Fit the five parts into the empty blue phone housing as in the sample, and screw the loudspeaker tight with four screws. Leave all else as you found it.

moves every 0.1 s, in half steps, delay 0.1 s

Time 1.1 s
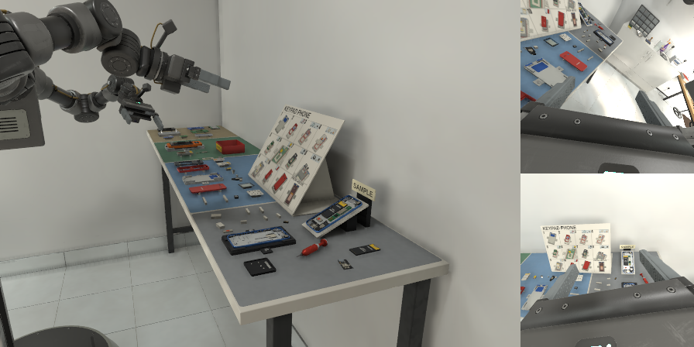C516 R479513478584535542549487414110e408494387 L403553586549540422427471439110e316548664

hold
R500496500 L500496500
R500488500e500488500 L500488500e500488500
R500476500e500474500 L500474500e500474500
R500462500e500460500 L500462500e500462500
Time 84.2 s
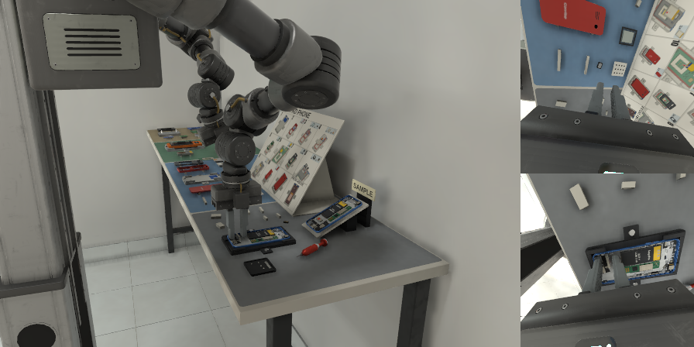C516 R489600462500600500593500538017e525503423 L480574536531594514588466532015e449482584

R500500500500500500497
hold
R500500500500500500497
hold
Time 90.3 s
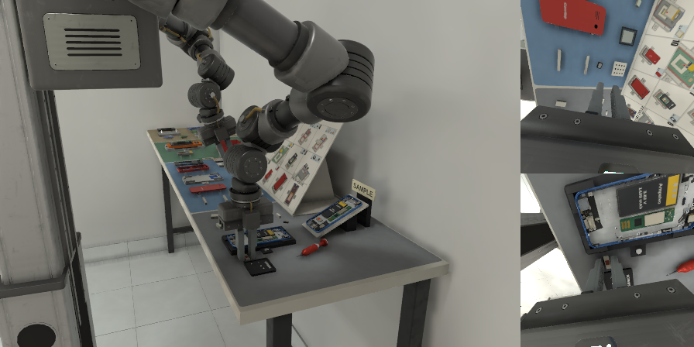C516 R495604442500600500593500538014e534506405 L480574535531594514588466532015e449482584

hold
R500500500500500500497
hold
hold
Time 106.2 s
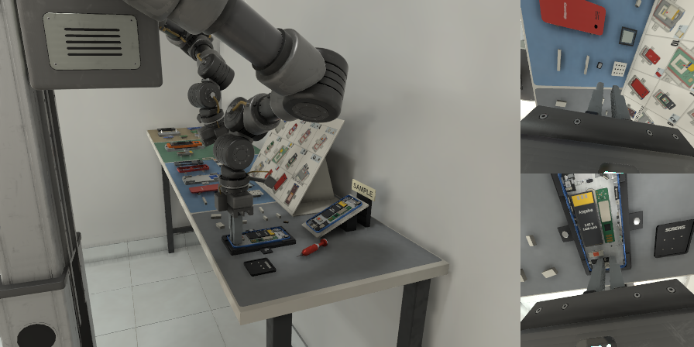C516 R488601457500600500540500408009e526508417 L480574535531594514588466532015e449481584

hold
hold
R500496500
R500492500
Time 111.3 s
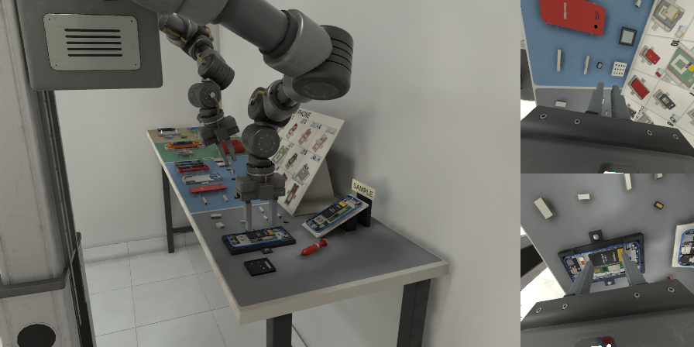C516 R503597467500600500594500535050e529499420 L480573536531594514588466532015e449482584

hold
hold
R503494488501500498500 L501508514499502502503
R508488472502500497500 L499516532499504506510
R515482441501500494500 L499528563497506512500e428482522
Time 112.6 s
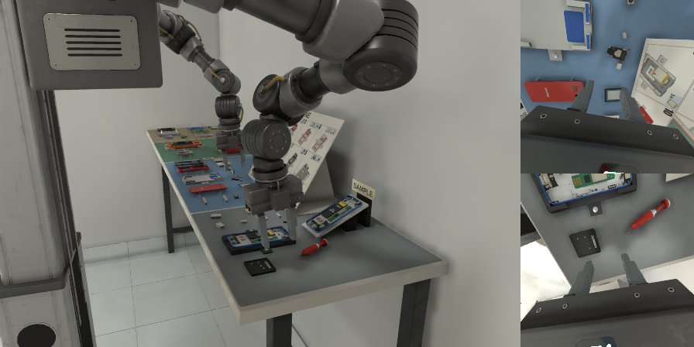C516 R514586424515599502593485535050e547491384 L481593579505600502598494516051e436479587

R533474373500500488500 L501526548498506508500
R533474373500500488500 L499516521500502504500
R532472374501500487500e498472358
R530472375501500487500e483470340
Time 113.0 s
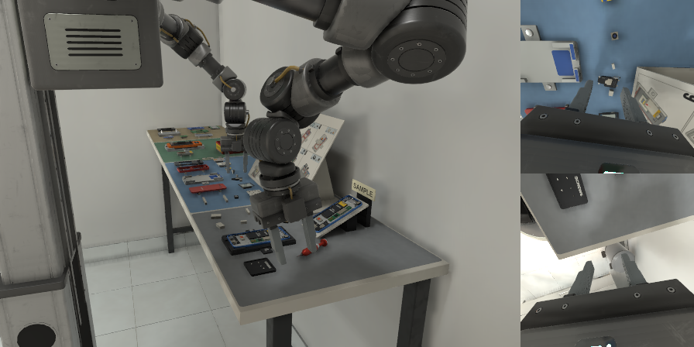C516 R521581399523597503591477535050e549486359 L481597588500600500599500513051e440481586

R531472376501500487500 L500498500
R529474384500500488500
R528478397501500491500
R520484421500500493500
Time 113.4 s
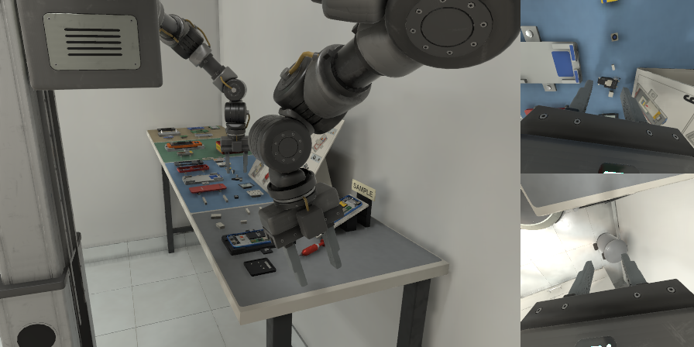C516 R527576376531595504589469535050e537481321 L481597588500600500599500513051e440481586

R514488447501500494500
R507494476
hold
R502500501
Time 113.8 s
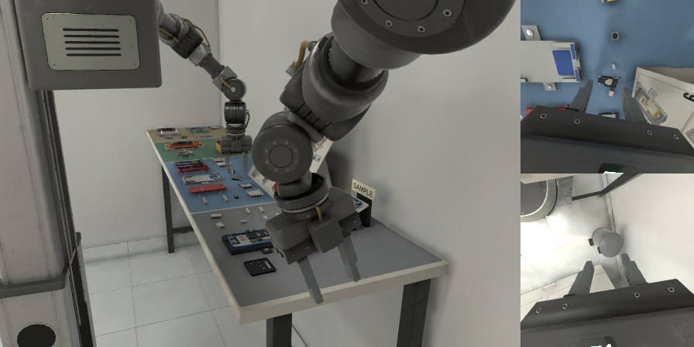C516 R529574366534594505588466534050e526480308 L481597588500600500599500513051e440481586

hold
hold
hold
hold
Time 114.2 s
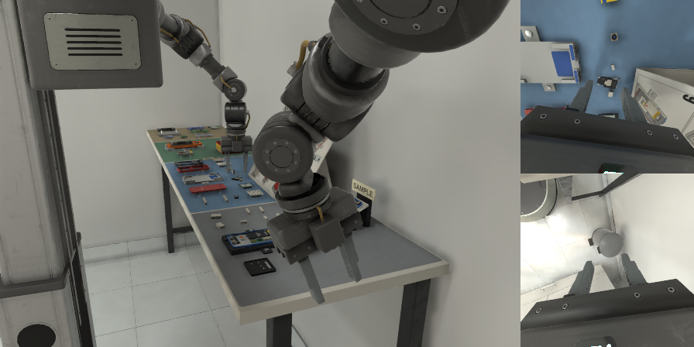C516 R529574366534594505588466534050e527480308 L481597588500600500599500513051e440481586

hold
hold
hold
L499512502
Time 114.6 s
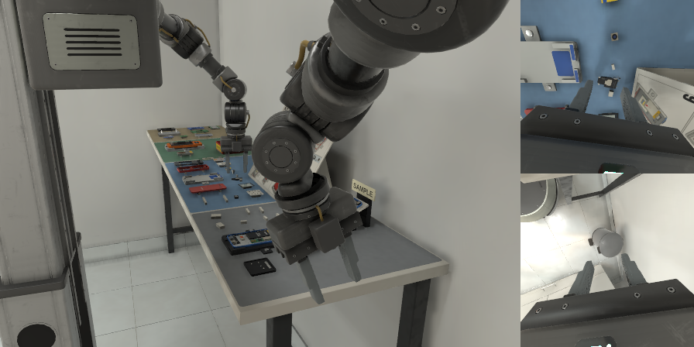C516 R529574366534594505588466534050e527480308 L481597588500600500599500513051e440481586

L501524503
L501532503
L500528500
L500518500
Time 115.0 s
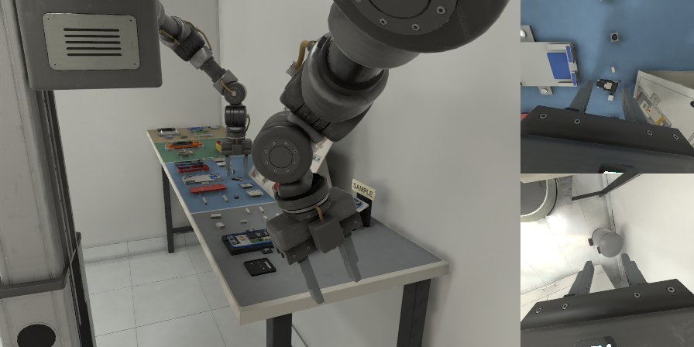C516 R529574366534594505588466534050e527480308 L481602588500600500599500513051e442485585

hold
hold
hold
L500498500500500500497
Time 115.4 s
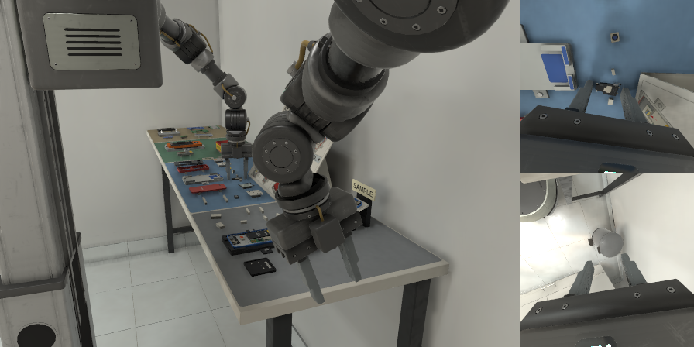C516 R529574366534594505588466534050e527480308 L481603588500600500599500513051e443485584

hold
L500500500
L500500500500500500497
hold
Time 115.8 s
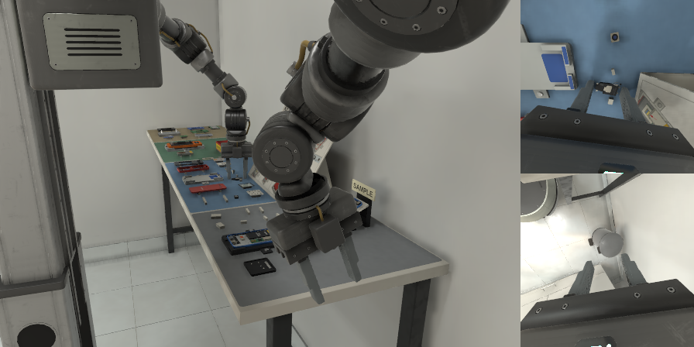C516 R529574366534594505588466534050e527480308 L482603588500600500599500513045e443485585

L500500500500500500497
hold
L500500500500500500497
hold
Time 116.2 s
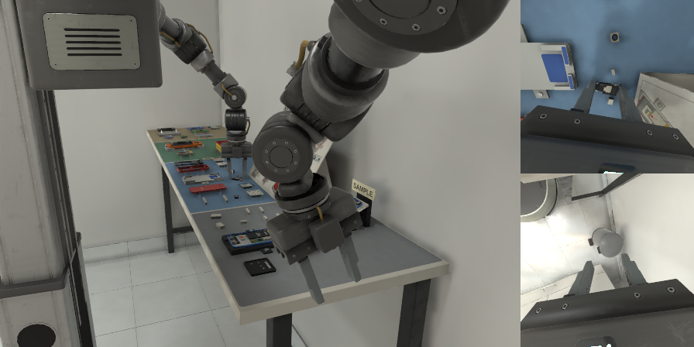C516 R529574366534594505588466534050e527480308 L482603588500600500599500513039e443485584

L498500499500500500497
hold
L500500500500500500497
L500500500500500500497
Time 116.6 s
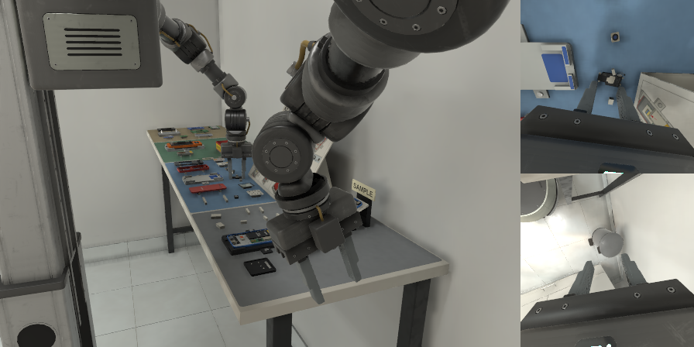C516 R529574366534594505588466534050e527480308 L481603588500600500599500513034e443485585

L500500500500500500497
L500500500500500500497
L500500500500500500497
L500500500500500500497
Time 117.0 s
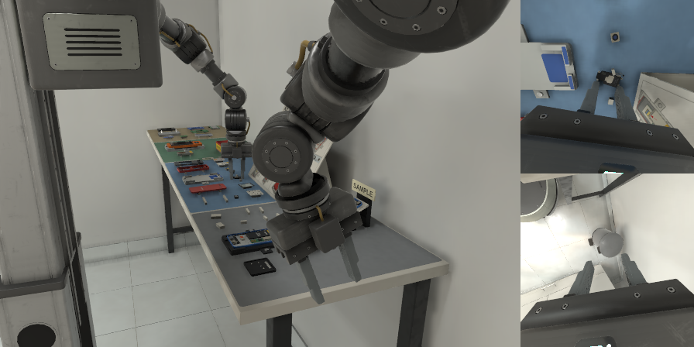C516 R529574366534594505588466534050e527480308 L482603588500600500599500513028e443485584

L500500500500500500497
L500498500500500500497
L500498500500500500497
hold
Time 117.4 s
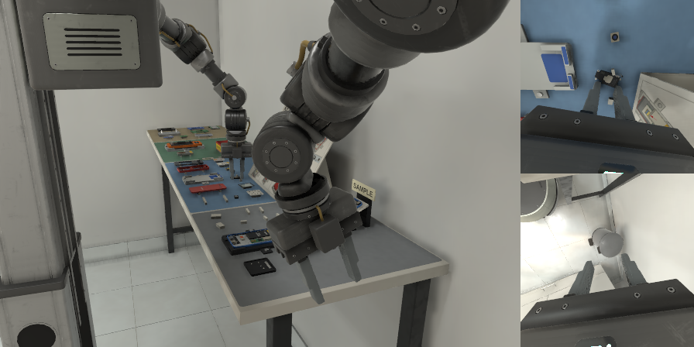C516 R529574366534594505588466534050e527480308 L482603588500600500599500513024e443485585

L499500502500500500497
hold
hold
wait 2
L499500502500500500527
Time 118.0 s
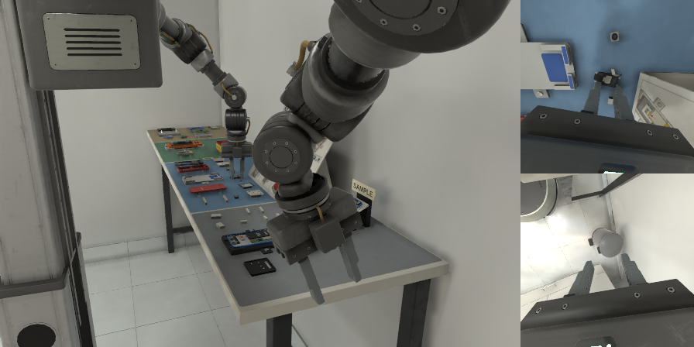C516 R529574366534594505588466534050e527480308 L482603588500600500599500513023e443485585

hold
hold
hold
hold
